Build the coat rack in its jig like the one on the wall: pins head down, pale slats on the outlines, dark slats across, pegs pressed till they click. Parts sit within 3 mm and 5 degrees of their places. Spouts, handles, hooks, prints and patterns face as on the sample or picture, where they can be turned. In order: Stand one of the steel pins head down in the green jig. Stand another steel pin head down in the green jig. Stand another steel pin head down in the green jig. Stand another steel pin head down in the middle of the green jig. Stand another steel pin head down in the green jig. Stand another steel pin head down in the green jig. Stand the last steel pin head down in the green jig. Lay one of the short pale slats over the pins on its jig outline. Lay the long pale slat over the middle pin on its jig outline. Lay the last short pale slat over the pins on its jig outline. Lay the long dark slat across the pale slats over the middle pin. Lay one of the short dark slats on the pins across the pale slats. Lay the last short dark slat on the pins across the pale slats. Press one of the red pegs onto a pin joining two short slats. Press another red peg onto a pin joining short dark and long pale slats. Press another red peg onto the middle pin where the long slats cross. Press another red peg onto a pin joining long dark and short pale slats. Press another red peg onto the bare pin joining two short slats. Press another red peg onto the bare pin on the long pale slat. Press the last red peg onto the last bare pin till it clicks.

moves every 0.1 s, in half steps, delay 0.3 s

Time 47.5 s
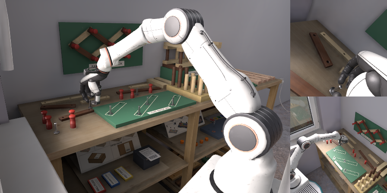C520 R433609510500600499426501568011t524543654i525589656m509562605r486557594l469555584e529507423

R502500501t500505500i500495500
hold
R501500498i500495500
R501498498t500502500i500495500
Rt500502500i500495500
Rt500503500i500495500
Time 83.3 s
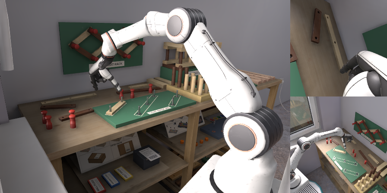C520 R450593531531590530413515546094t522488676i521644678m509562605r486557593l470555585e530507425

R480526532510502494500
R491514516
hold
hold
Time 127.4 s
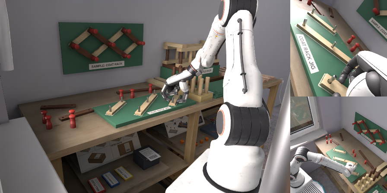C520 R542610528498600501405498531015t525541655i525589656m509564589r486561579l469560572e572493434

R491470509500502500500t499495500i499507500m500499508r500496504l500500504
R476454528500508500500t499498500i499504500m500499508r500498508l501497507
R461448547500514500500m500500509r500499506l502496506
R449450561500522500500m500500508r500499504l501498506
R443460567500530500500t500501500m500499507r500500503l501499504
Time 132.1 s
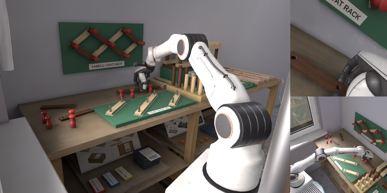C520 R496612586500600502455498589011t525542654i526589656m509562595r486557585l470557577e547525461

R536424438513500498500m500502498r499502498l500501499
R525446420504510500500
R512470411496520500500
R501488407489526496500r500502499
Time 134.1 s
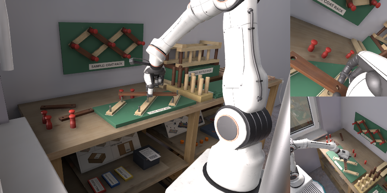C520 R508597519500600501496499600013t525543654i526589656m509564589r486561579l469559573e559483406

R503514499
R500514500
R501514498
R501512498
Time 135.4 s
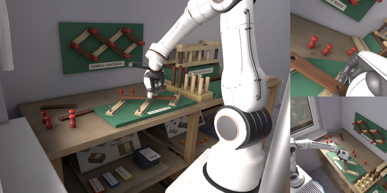C520 R508603519500600501498499600013t525543654i526589656m509564589r486561579l469559573e557484409

R501502498
hold
hold
R501500498t502516494i501485493
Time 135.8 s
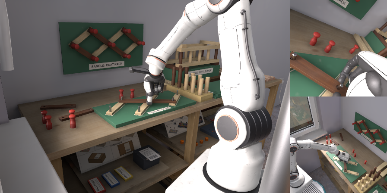C520 R508607519500600501498499600013t525543654i526589656m509564589r486561579l469559573e556484411

Rt501505498i501495498
R503500499t500499500i501500500
Ri501501500
Rt500498500i500502500
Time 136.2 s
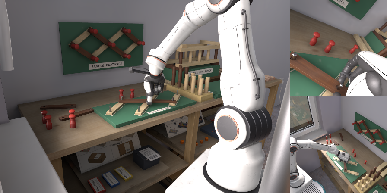C520 R508607519500600501498499600013t524543654i525589656m509564589r486561579l469559573e556484411

R498498499t500498500i500502500
R492488498t499495501i499506500m500499502r500499502l500499502
R479476497t499496500i498506500m500499508l500500504
R448470495t499498500i498504500m500497510r500497508l500499505
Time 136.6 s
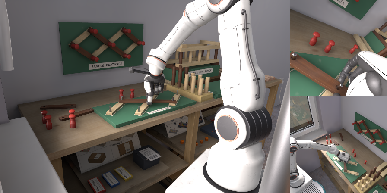C520 R508607519500600501498499600016t524540654i526591656m509564589r486561579l469559573e556484411

R416474491500498500500m500499510r500498506l502496506
R400480491501496498500m500500508l502497505
R394482490500494500500r500500503l501499505
R392488489500492500500r500500503
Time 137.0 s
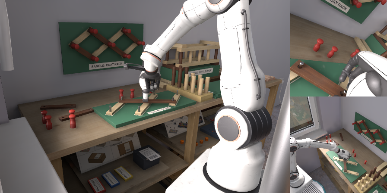C520 R500603518499600501498499600022t523536654i524597656m509561598r486558585l469558577e555484410

R392492489499492502500r500500503l500500503
R394496490499494502500m500500501r500500503
R391496491499494502500r500500503
R392498489501492503500
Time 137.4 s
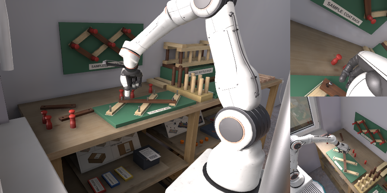C520 R477600516501600501494499600022t523536654i524597656m509562605r486558590l470556583e547487414

R394498490501492503500r500499502
R392498489502492501500
R394500490502492501500
R394500490501494503500
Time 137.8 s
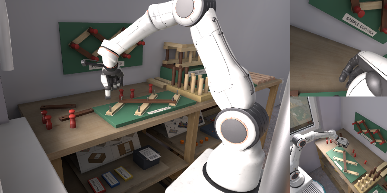C520 R453600514501600501489499599022t523536654i524597656m509562605r486558593l470555584e535493418

R394502490501494503500
R396510491501492503500
R394518490501492503500
R402526492
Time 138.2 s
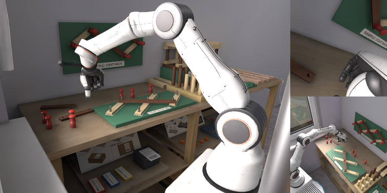C520 R429600511501600501484499599022t523536654i524597656m509562605r486557594l470555584e521503422

R406528492501496503500
R429524496
R452516496
R479506500
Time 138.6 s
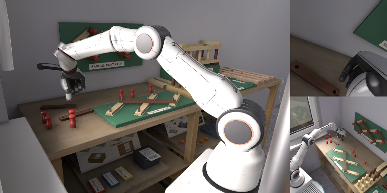C520 R406605509501600501480500598022t523536654i524597656m509562605r486557594l470555584e507519425

R495500502
hold
hold
hold
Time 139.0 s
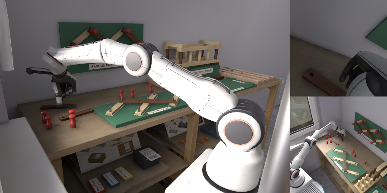C520 R396609508501600501479499598022t523536654i524597656m509562605r486557594l470555584e499533427

hold
R504498500
R506496501
hold
hold
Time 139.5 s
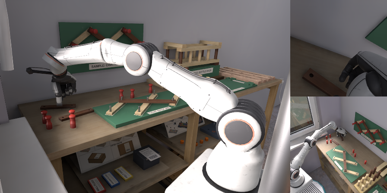C520 R396609508500600501479499598022t523536654i524597656m509562605r486557594l470555584e499533427

hold
R502510501
R500520500
R503526499
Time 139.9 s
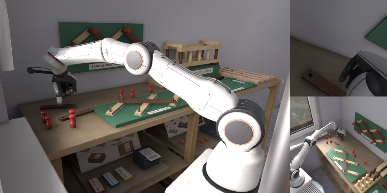C520 R397608509500600501479499598022t523536654i524597656m509562605r486557594l470555584e499532427

R503520499
R503516499
R503514499
R503508499
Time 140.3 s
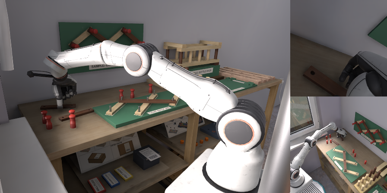C520 R397613509500600501479499598022t523536654i524597656m509562605r486557594l470555584e499533427

Rt501500500i500500501
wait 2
Rt500505501i500496501
hold
Rt500504500i500495500
Rt501502500i501495500
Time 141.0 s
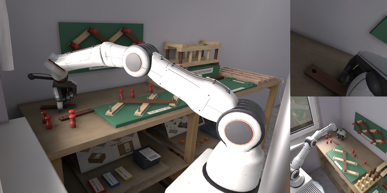C520 R397615509500600501479499598022t524536654i524596656m509562605r486557594l470555584e499534427

Ri501495500
Rt500498500i500500501
Rt501506497i501494497m500500498r500501498l501500498
Rt501515494i502486493m500499495r500500496l501501496
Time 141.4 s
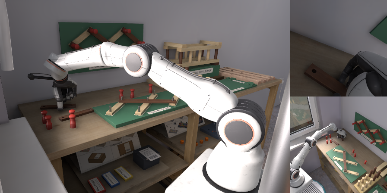C520 R397615509500600501479499598014t524541655i525591656m509562605r486557594l470555584e499534427

Rt502521491i503481490r500500496
Rt502519492m500500495r500500496l501501496
R503492499t502521492i504480491m500500495r500500496l501501497
R503478499m500500496r500500496l500501497
R514458496m500500496r500501496l500500497
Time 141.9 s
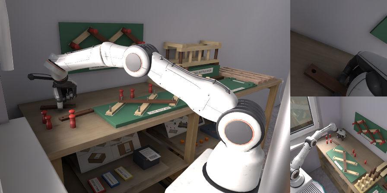C520 R397615509500600501479499598011t524542654i525589655m509561601r486557590l470556581e499534427

R537442491t502521491m500500496r500501496l500501497
R560432487500502500500m500500496r499501496l500501497
R573428483500504500500m500501496r499501496l500501497
R582434479498506499500
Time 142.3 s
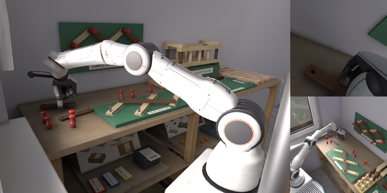C520 R398611508500600501479499598011t524543654i526589656m509561595r486557586l470557577e500531426

R595448477498508499500m500502498r500502498l500501498
R603466474498508499500
R608484473499506497500
R608494473499506497500t503521491r499502499
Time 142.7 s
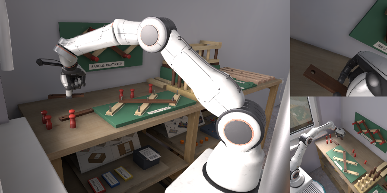C520 R412597505499600502481498598012t524543654i526589656m509562590r486558581l469559573e512511421

R608500473497508496500
R609498471497508496500
R607500472499508497500
R610502474498508499500
